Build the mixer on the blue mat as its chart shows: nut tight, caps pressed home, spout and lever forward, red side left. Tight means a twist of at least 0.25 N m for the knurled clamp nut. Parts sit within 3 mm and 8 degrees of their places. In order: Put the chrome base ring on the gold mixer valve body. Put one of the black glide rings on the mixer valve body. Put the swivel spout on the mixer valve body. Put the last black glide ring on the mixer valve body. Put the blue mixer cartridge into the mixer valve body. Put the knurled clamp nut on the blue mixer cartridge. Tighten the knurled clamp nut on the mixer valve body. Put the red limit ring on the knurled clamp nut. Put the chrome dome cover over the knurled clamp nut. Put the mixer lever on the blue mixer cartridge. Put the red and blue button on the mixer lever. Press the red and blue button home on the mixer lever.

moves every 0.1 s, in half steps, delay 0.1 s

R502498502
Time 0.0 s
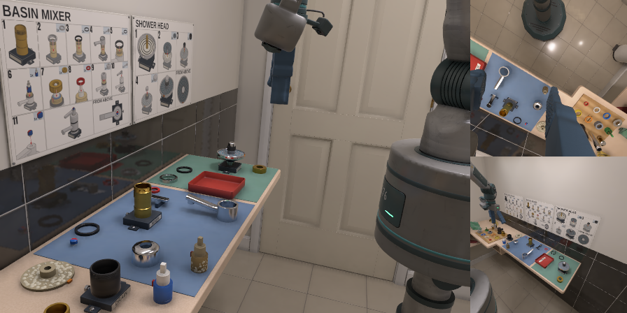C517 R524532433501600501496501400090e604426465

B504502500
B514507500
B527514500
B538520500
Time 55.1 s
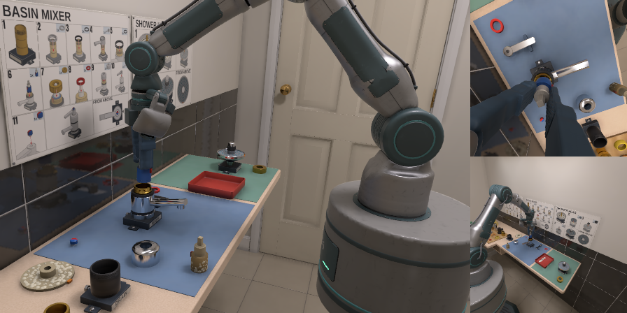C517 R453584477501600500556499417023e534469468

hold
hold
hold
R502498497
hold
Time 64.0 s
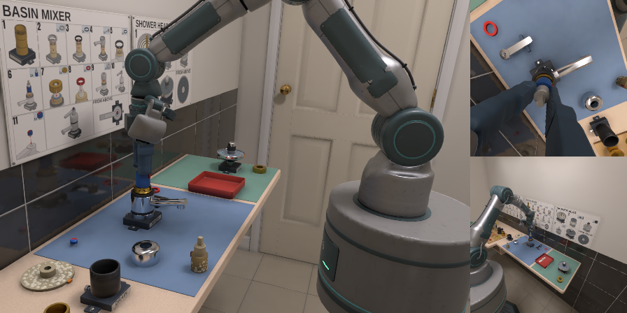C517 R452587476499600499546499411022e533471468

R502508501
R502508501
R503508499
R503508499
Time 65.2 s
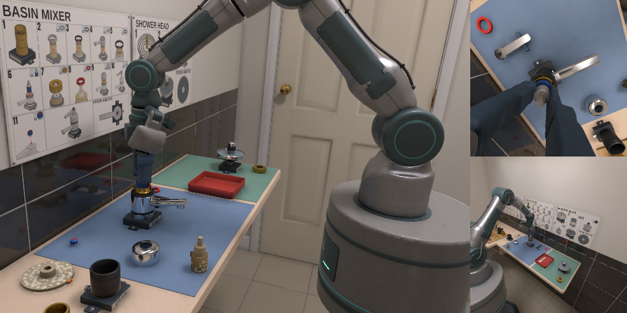C517 R452593476499600499546499411023e530473468

hold
R504496500
hold
hold
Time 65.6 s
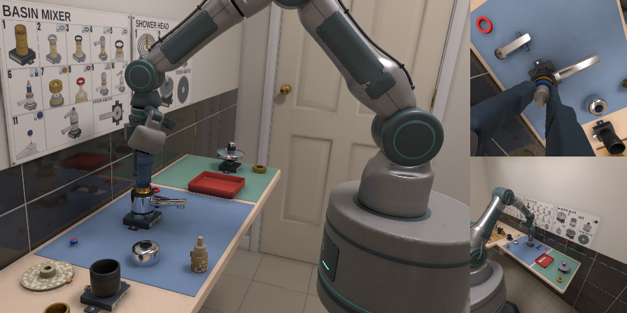C517 R452593476499600499546499411023e531473468

hold
R504500500
R504504500
R504506500
hold
hold
R503504499
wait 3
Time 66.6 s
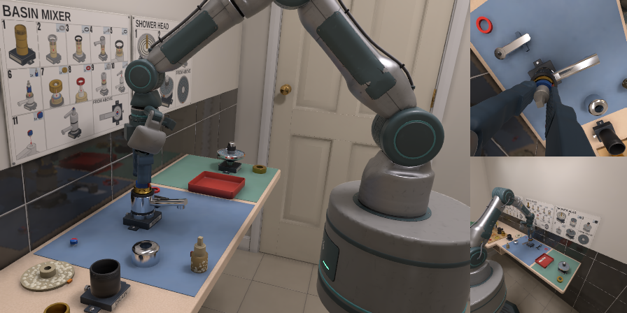C517 R452593476499600499546499411023e530473468

hold
hold
R502502501
R504502502
R504504500
hold
R505504498
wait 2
R504502497
R502504496
hold
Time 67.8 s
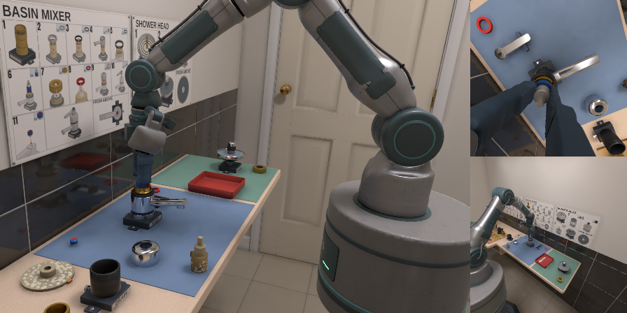C517 R452593476499600499546499411023e530473468

R502504501
R500502500
hold
R501504503
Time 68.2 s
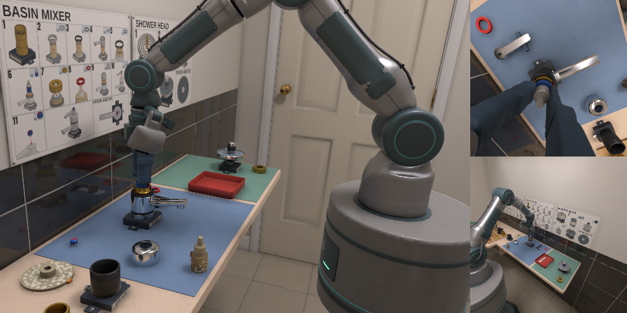C517 R452593476500600499546499411023e530473468

R503504504
R505504503
R507504504
hold
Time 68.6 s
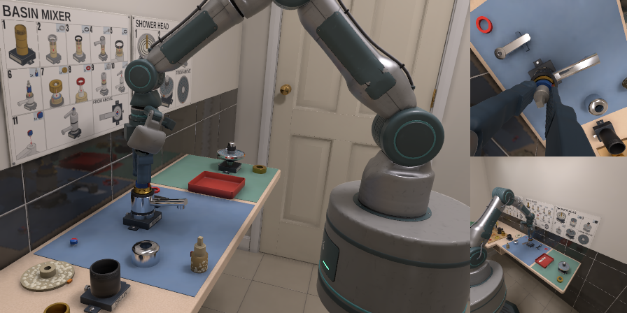C517 R452593476499600498546499411023e530473469

R510504503
R512504504
R512504502
R512504499501502498500
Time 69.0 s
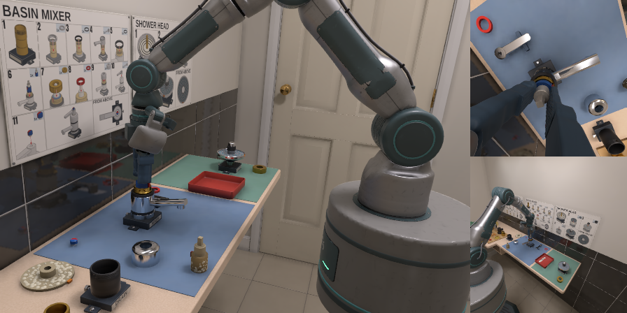C517 R453593476498600498547500412023e531472468

hold
hold
R509506496
R507506495
R505506494
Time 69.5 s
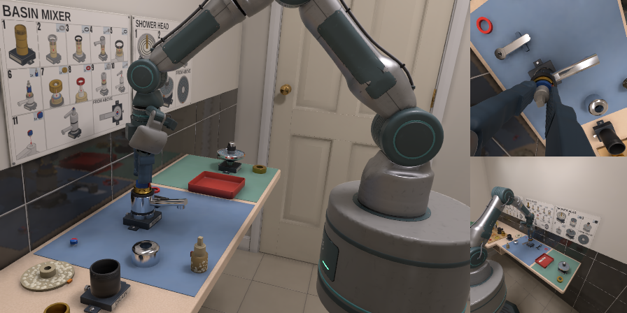C517 R453593476498600499546500411023e531472468

R504504493
R501504494
R501506494
R497504492
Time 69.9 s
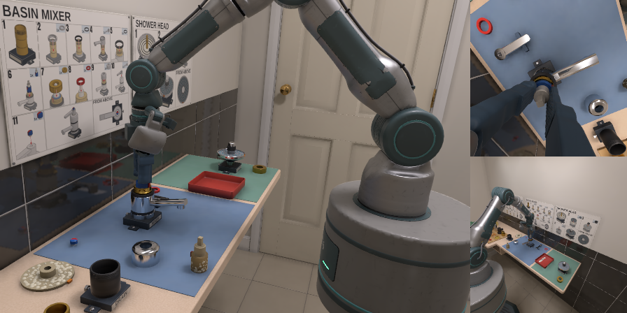C517 R453593476499600499546500411023e531473468

R497504494
R497504496
R501504498
R502502496
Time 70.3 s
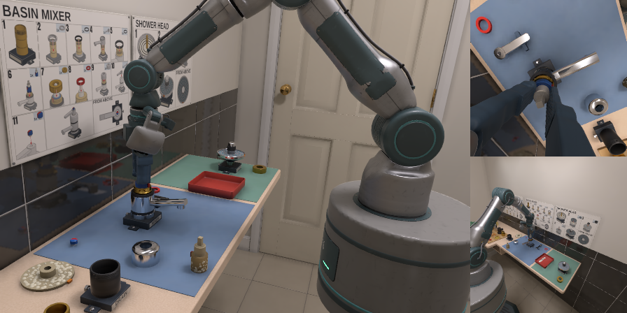C517 R452593476500600499546499411023e530473468

hold
R504504497499502502500
hold
R504504497500502500500
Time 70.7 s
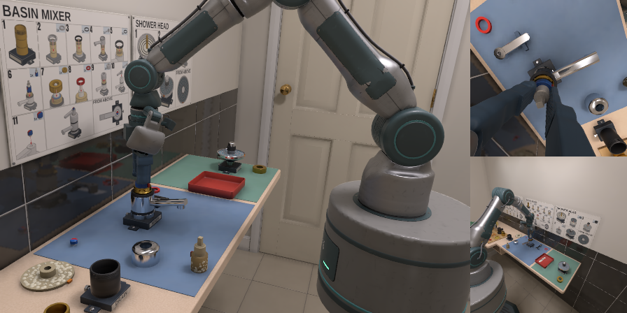C517 R452593476499600499545500411023e530473468

hold
hold
R503502499
R502504501
R501504503
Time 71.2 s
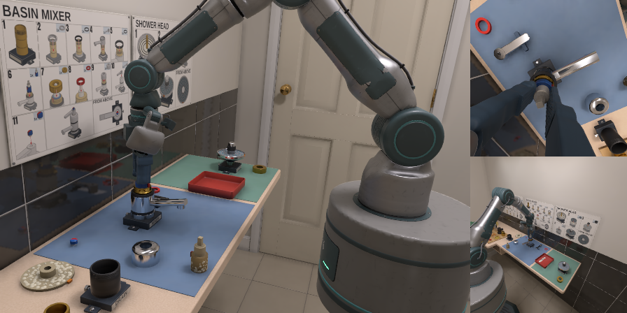C517 R452593476499600499544500410023e530473468

R500504504
R499502506
R501504507
R503504508
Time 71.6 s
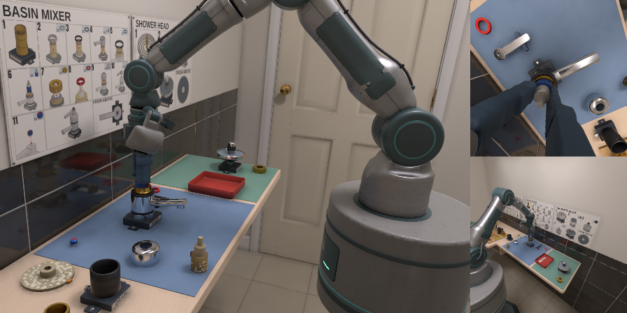C517 R452593476500600498544499410022e530473468

R505504509
R504504511
R505504513
R507504513
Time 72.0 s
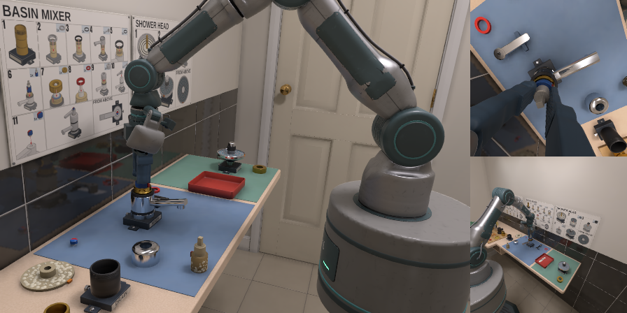C517 R452593476499600498545498411022e530473469

R506504510
R506504505
R504504500503500499500
R504504497
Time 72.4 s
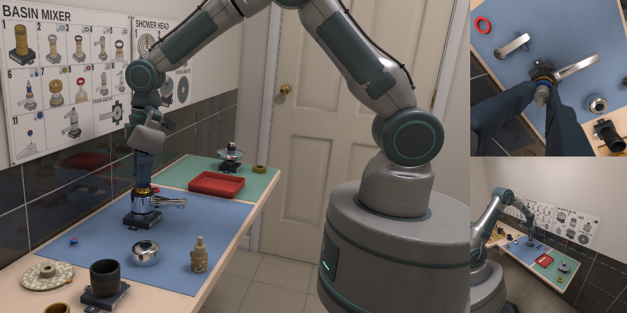C517 R452593476499600498545499411022e530473469

R502502496
R503504495500498500500
hold
R502504496
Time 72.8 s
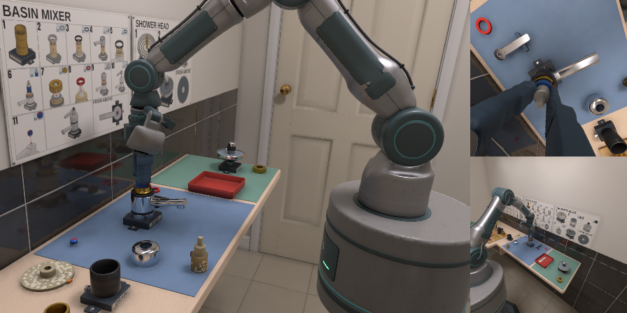C517 R452593476499600499545499411023e530473468

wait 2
R505502496
R506504496
R506504496
R509504496500500500500
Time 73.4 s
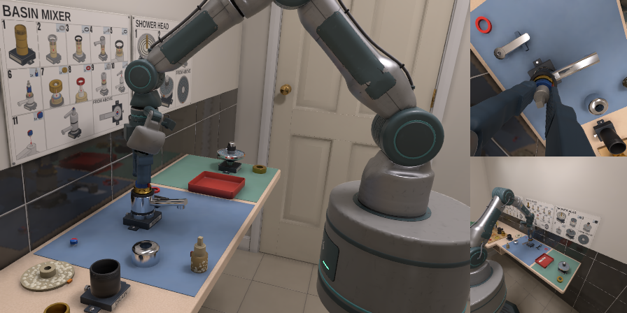C517 R452593476499600499546500411023e531473468

hold
R510504494
R513504493
hold
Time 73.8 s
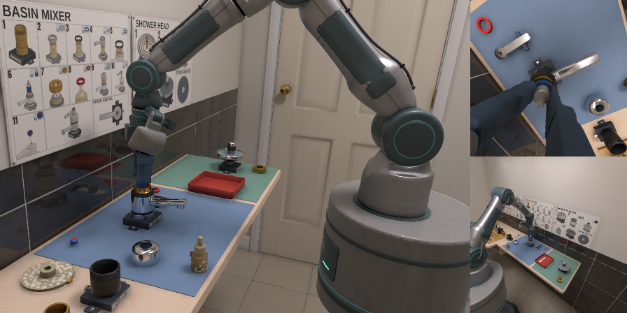C517 R452593476498600499545501411023e531472468

R512504490
R509506491
R506504492499500497500
R503502495
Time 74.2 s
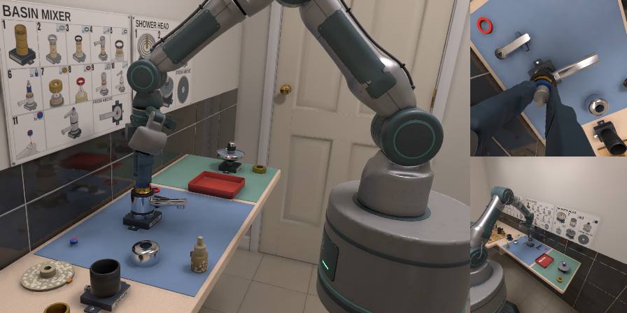C517 R453593476498600500546501411023e531472468

R502500496
R500500500
hold
R499502502
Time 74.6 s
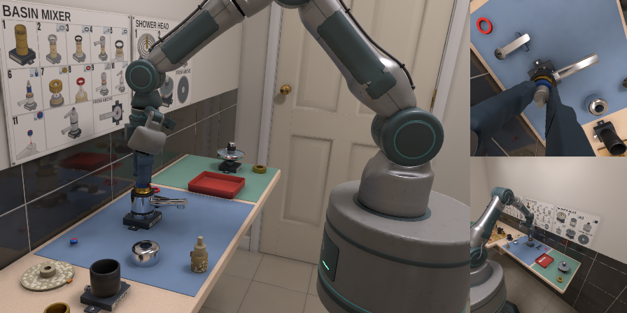C517 R452593476499600499546500411023e531473468

R499504502
R497504501
R491502495
R499502497502502501500
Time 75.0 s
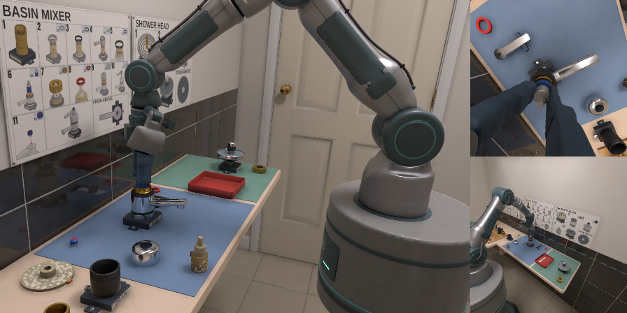C517 R452593476499600499546500411023e530473468

R503502499
R503504499499502502500
hold
hold
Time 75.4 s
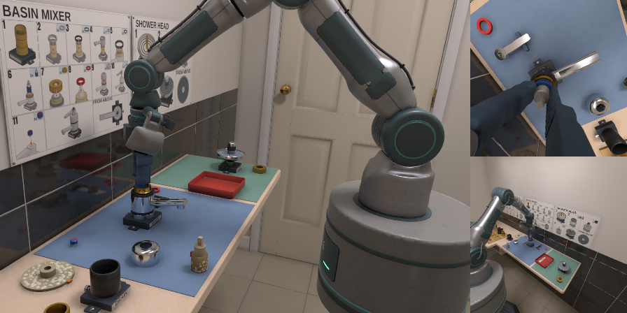C517 R452593476499600499544500410022e530473468

hold
hold
R503504499499502502500
hold
R501504498
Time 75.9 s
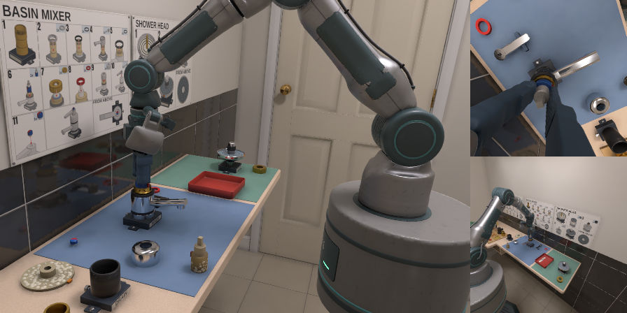C517 R452593476499600499543500410022e530473468

R499504497
R495502496
R494502495
R491504496
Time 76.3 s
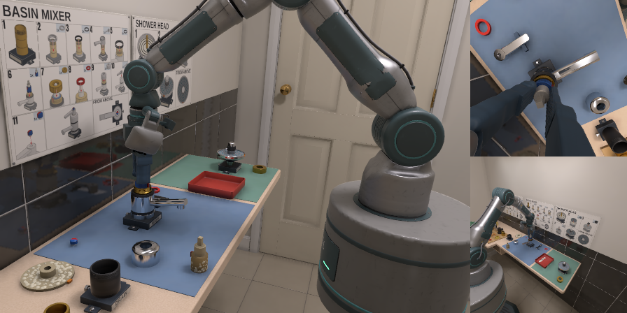C517 R452593476500600499543500410022e530473468

R490502497
R488502497
R492502498500500504500
R495502497500502504500
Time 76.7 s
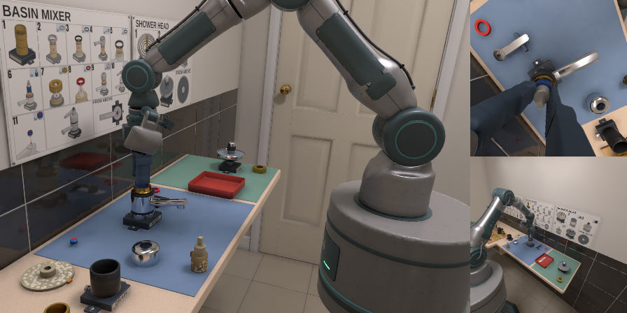C517 R452593476501600499543499410022e529474468

R500502500500504504500
R504502500
R506502501501502503500
R509502500500502500500
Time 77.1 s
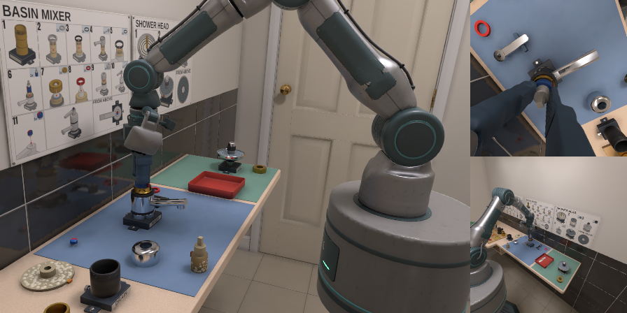C517 R452593476499600499541500409022e530473468

R509502500500502500500
hold
R505504498
R504504500
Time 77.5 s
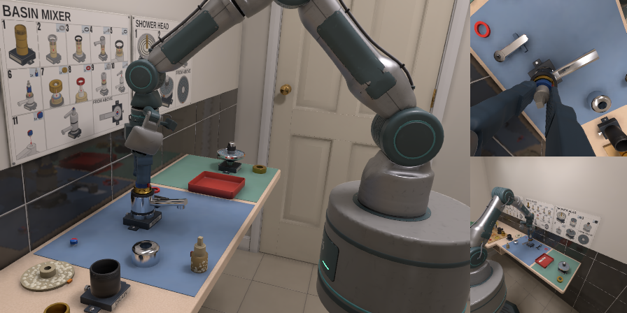C517 R452593476498600500540500408022e531472468

hold
R505504502
R505504504
R506504507
hold
R508504508
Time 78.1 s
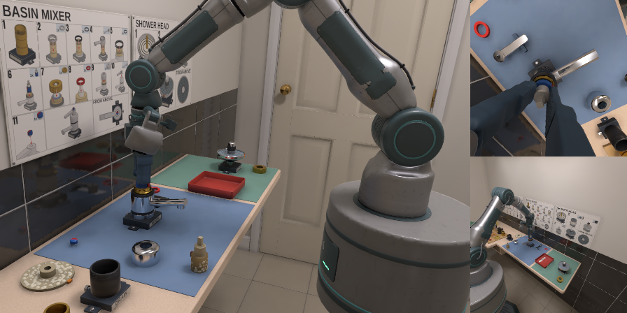C517 R452593476498600499540500408023e531473468

R507504510
R508504512
hold
R508504508
